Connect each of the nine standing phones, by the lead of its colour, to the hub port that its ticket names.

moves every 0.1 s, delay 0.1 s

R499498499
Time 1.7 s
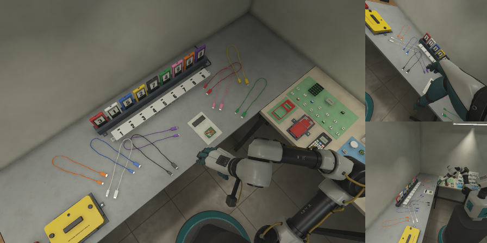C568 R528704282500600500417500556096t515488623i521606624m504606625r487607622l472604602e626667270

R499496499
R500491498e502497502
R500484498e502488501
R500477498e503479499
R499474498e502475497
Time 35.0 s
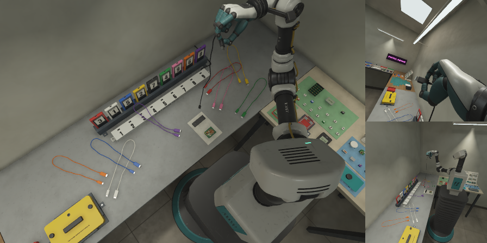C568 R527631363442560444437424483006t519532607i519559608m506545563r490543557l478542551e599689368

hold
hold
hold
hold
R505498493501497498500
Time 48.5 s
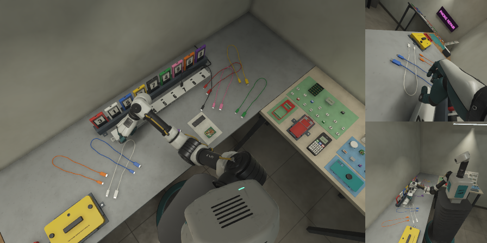C568 R432765331479597486442476422017t517525606i517570608m506544574r490540566l478539560e511737306

hold
hold
R496501495498502494500
R490505489495505488500
R487507484492508481500
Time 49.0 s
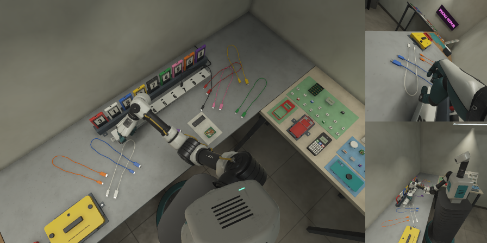C568 R432766331483597484439477424017t517525606i517570608m506544574r490540566l478539560e510736306

R490509481490509477500
R497510475490505474500
R506513469491501474500
R511517465492498479500
R512519464493497484500
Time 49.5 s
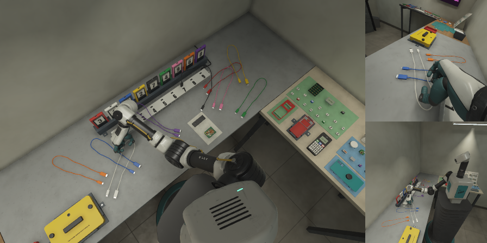C568 R432772318523592468426495433017t517525606i517570608m506544574r490540566l478539560e497730302

R510516469495497489500
R507511477496498493500
R504506488
hold
hold
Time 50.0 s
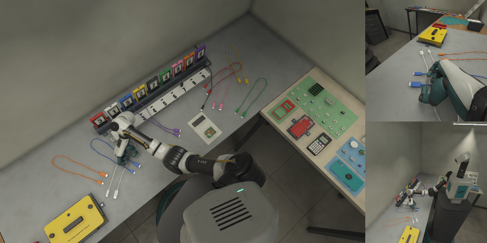C568 R436779306537585462428500430017t517525606i517570608m506544574r490540566l478539560e495731296

hold
hold
R504503496500499500500
R507509493500498500500
R509513491501498500500
R509512491501498500500
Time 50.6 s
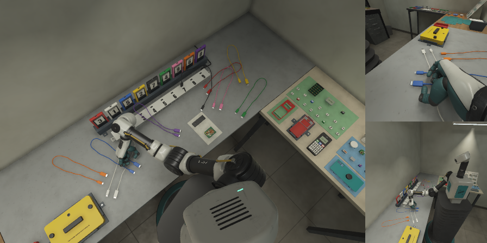C568 R438782305538585463430500429017t517525606i517570608m506544574r490540566l478539560e497732294

R508511492
R506510494500499500500
R504507496
R501504498
hold
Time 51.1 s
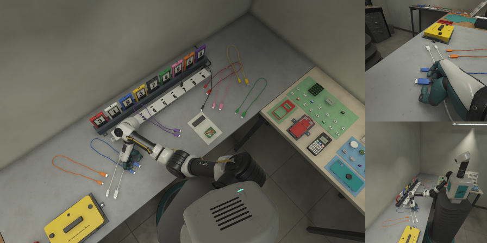C568 R441787302538585464431500428016t517525606i517569608m506544574r490540566l478539560e498734292

Rl501501500
Ri500499500
hold
hold
Rt501505500i501495500
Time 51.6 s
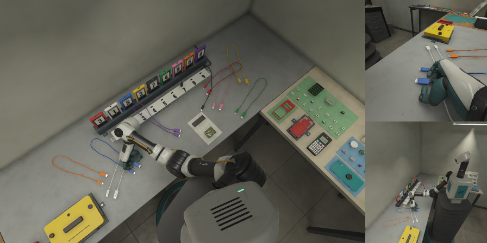C568 R441787302538585464431500428016t517525606i517569608m506544574r490540566l479539559e498734292

hold
Ri500495500
Rt500502500i500495500
Rt500501500i501495500
Rt500497500i501495500
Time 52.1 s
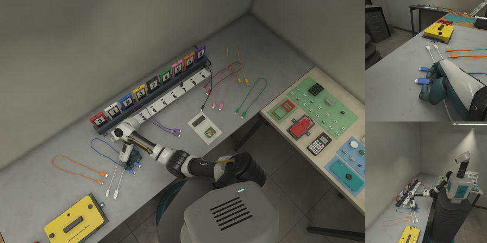C568 R441787302538585464431500428008t518530606i518562608m506544574r490540565l479539559e498734292

Rt500499500i500499500
Rt500504499i500496498m500500499l500500499
Rt501509497i501493496m500500497r500500497l500500497
Rt501511496i502491495
R501500499i502490495m500500497r500500497
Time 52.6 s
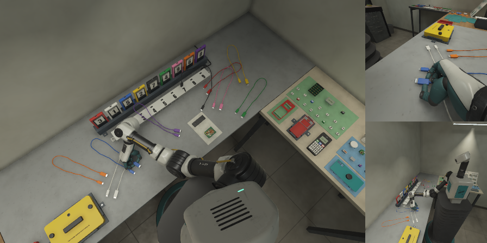C568 R441787302538585464431500428006t518531606i518559608m506544572r490540564l479540558e498734292

Rm500500497r500500497l500500498
Rt500509496m500500497l500500498
Rt500509496m500500497r500500497l500501498
R501499499m500500497r500500497l501501498
R501497499
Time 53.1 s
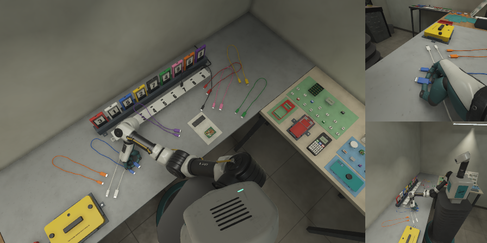C568 R441787302538585464431500428005t519532607i518560608m507544568r490540560l479540555e498734292

R501493500t500509495i502489495m500500497r500501498l500501498
R499488500
R496483501
R492480502t500510495m500501498r499501499l500501498
R491482504
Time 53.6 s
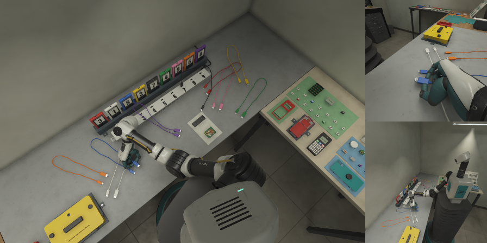C568 R440783303538585464431500428004t519532607i519559609m507544564r491541558l479541552e498734292

R492486504
R494490503r500501499
hold
hold
hold
